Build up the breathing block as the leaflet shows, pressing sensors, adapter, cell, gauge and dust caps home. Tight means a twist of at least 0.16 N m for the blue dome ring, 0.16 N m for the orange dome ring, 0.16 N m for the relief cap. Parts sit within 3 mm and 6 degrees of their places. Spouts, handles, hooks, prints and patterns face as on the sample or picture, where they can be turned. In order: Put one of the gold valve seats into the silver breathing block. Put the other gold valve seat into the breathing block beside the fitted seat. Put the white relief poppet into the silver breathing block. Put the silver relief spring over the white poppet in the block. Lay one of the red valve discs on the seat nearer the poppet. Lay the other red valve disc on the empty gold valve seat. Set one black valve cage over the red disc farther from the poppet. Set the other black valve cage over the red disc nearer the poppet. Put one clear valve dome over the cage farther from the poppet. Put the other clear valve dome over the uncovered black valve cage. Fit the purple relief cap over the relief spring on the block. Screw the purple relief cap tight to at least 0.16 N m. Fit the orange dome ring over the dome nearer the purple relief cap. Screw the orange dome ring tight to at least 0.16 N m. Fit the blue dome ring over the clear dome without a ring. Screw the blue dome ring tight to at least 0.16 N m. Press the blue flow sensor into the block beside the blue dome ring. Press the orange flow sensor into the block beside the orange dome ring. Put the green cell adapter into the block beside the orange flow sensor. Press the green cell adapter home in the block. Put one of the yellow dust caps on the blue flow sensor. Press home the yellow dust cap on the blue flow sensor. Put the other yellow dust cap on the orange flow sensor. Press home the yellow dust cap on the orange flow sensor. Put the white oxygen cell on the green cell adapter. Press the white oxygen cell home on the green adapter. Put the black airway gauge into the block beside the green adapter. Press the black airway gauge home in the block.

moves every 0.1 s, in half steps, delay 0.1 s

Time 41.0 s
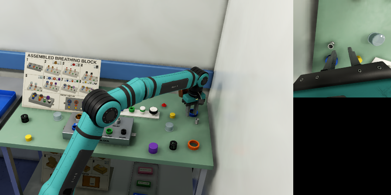C534 R571743571499600500410500456036

R530516503
hold
R503500499
hold
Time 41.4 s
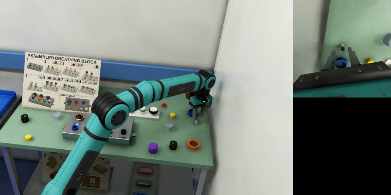C534 R578746572500600500409500458036

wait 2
R497502496
R495510496
R497518496
R496522498
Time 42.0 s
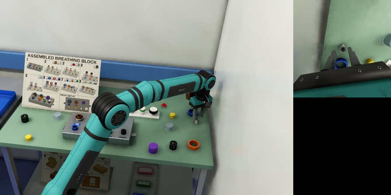C534 R578747572500600500409500457036

R498522499
R498518499
R499512497
R499506497
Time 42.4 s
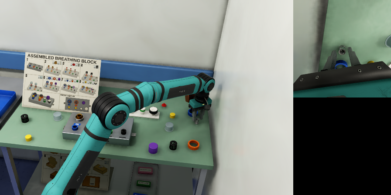C534 R578751572500600500409500457036

hold
hold
R498498499500502500480
hold
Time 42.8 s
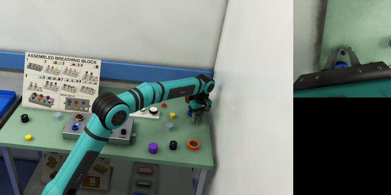C534 R578752572500600500409500457036

hold
R499496497500500500500
hold
R499496497500500500496
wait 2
R493480497
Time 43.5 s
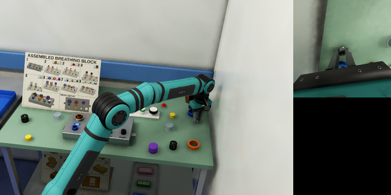C534 R578752572500600500409500458019

R480464495
R448444489
R415432483
R385432478
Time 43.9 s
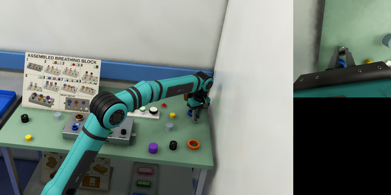C534 R574747571500600500409500458019

R367436474
R359448472
R354454472
R353460470
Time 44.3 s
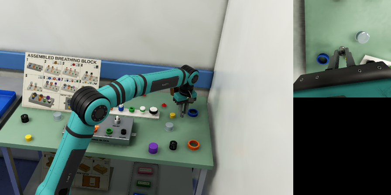C534 R554738568501600500409501458019

R352462472
R351466471
R351468471
R351472471
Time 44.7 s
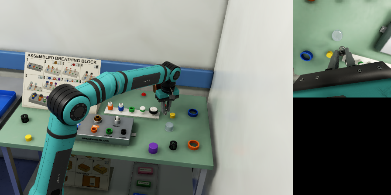C534 R530733563501600500409501458019

R350474471
R348478472
R348480472
R349482470
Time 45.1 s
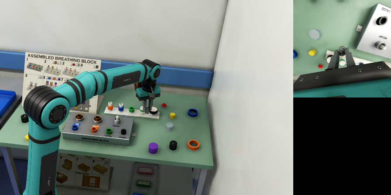C534 R507729559501600500409501458019

R351486471
R359492472
R371498474
R401506481
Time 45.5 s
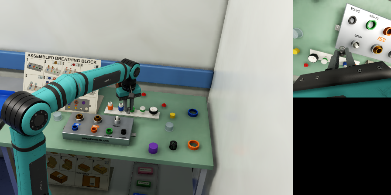C534 R483727555501600500409501458019

R433510487
R464508492
hold
hold
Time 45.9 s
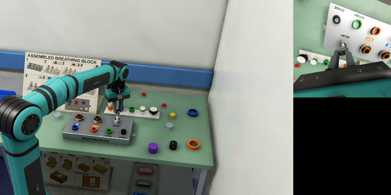C534 R473729553500600500409500458019

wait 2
R499504497
R499510497
R499518497
R498522499
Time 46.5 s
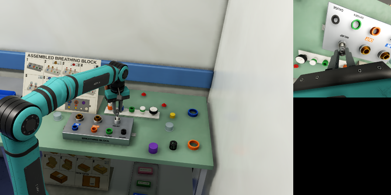C534 R472730553500600500409500458019

R498524499
R498524499
R499524497
R499524497
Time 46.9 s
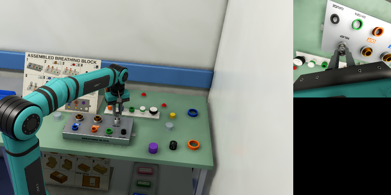C534 R472734553500600500409500458019

R499524497
R499522497
R499518497
R499512497
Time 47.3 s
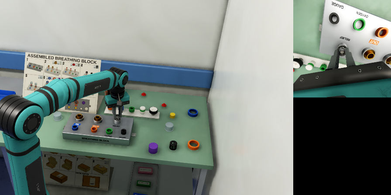C534 R472738553500600500409500458019

hold
hold
hold
hold
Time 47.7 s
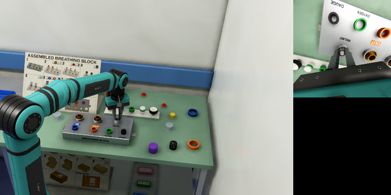C534 R472740553500600500409500458019

R498498499500500500513
hold
hold
hold
hold
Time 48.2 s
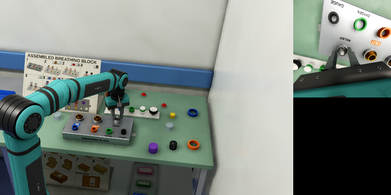C534 R472740553500600500409500458032

hold
R499482497
R499466497
R499446497
R504438502
R524450520500496500500
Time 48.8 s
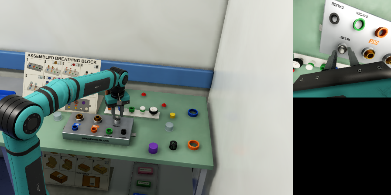C534 R472736553500600500409500458032

R549472542500494500497
R573494565500490500500
R591508579500490500500
R601514585500488500500
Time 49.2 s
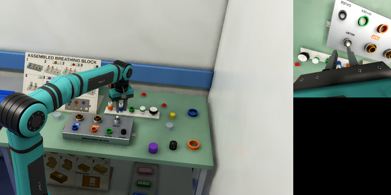C534 R478730558500600500410500456029

R604516587500488500500
R604518589501486498500
R604520590501488498500
R603522590501488498500
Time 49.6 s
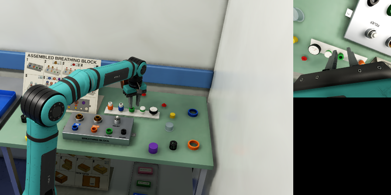C534 R495733572499600500413499450029

R602524590501488498500
R603526588501486498500
R604528586501488498500
R603532587500488500500
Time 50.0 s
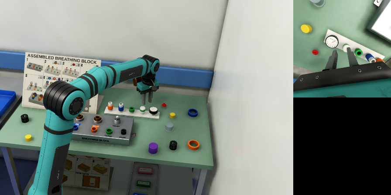C534 R511737587500600500417500444029

R598536586500488500500
R588538579500488500500
R578540566501490498500
R556534546
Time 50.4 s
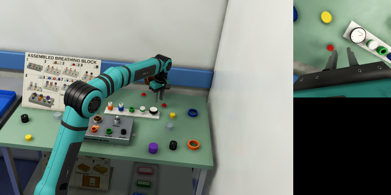C534 R527743601499600499421499438029

R536530529501496498500
hold
hold
R500500500
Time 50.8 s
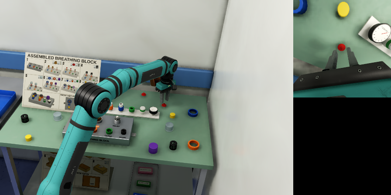C534 R535749608500600500423500436029

hold
hold
hold
R498502496
R498508496
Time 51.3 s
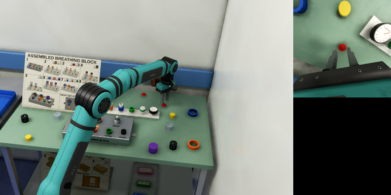C534 R535749608500600500423500436029

R498516496
R500520497
R498520499
R498516499
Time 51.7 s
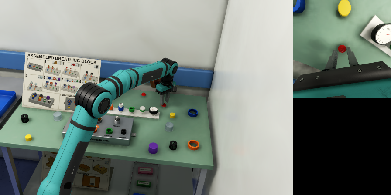C534 R535751608500600500423500436029

R498510499
R498506499
hold
R500498497500500500478
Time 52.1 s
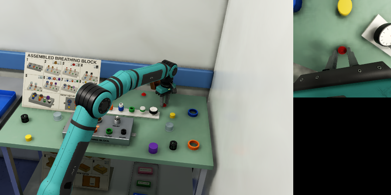C534 R535754608500600500423500436029

hold
hold
hold
R497498497
hold
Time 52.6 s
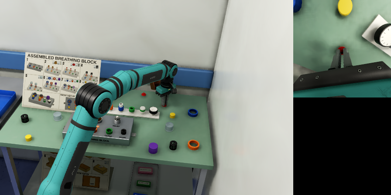C534 R535754607500600500423500436009

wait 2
R495482496
R486464491500498500500
R462442476501494498500
R434430458501488498500
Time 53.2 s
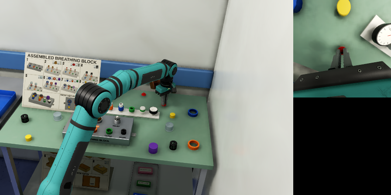C534 R534752607500600500423500436009

R407428442500484500500
R392436432500482500500
R382448427500480500500
R379458424500478500500
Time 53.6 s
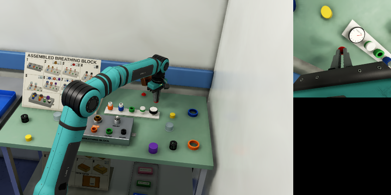C534 R520742599501600500429500429009

R375462421501478501500
R376468421500478503500
R374472421500480503500
R375476421498480501500
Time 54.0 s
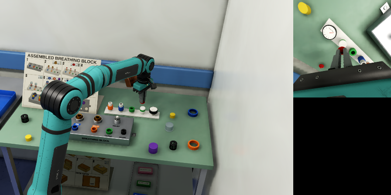C534 R501736586500600500438501421009

R372478421500480500500
R371480420500478500500
R371484421500478500500
R373488420500478500500
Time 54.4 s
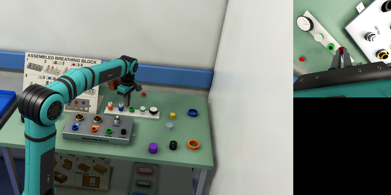C534 R481733574501600500448501415009

R373492422498478501500
R374494421499478503500
R381500426499480503500
R395506432501482502500
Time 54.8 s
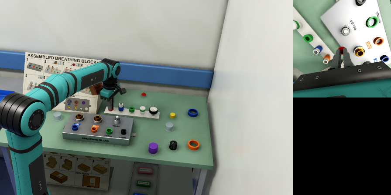C534 R461732562500600500459500409009

R421510449
R447514465500492500500
R472510483
R486506492
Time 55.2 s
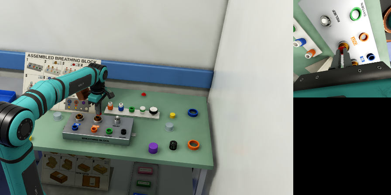C534 R448734554500600500465500406009

hold
hold
hold
R499504496
R499510496
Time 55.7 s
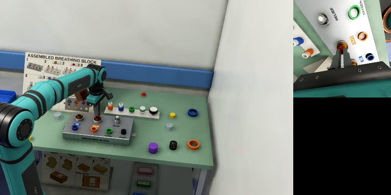C534 R447735554500600500465500406009

R499516498
R497518499
R497514499
R499510498
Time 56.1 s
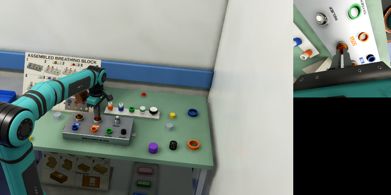C534 R447738554500600500465500406009

R499504498
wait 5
R499500498
hold
hold
R499500498500500500513
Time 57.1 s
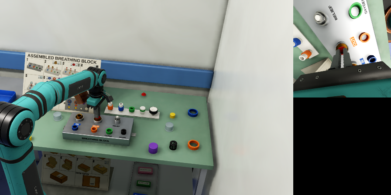C534 R447739554500600500465500406009

hold
hold
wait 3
R499482498
R501464497
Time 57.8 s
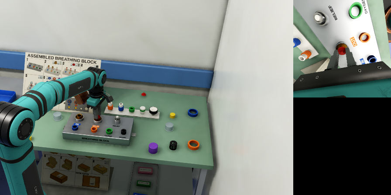C534 R447739554500600500465500406022

R515450501500496500500
R532446507499492498508
R560454536498484494500
R583466566499476490500
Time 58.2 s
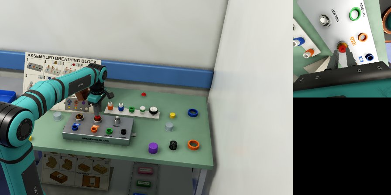C534 R449733554500600500467500406030

R594484595498470486500
R598496609497466484500
R594506617498466484500
R591512621499464484500
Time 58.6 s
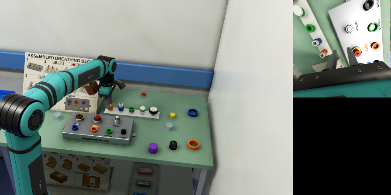C534 R463729567506600499481500402030

R589516625500464484500
R586520626500464484500
R584524627501466484500
R581526627502466484500
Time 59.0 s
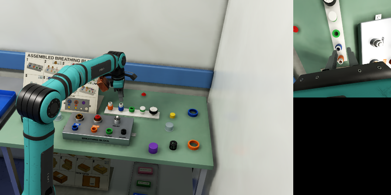C534 R477732587514599500501500400030

R579528628503466484500
R578532628504466484500
R576536629504466484500
R575540625505466485500
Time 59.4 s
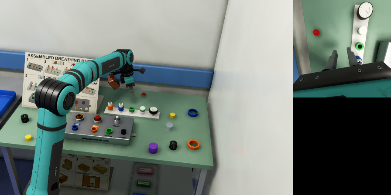C534 R490737607522598504519500402030

R570542618505468487500
R561542604505472489500
R543540576505478491500
R528532550505486493500
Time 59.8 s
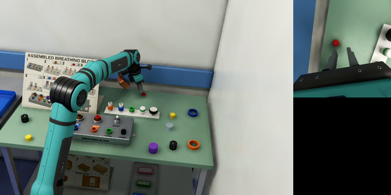C534 R502744627527596510536499407030

R514520523
hold
hold
R498498499
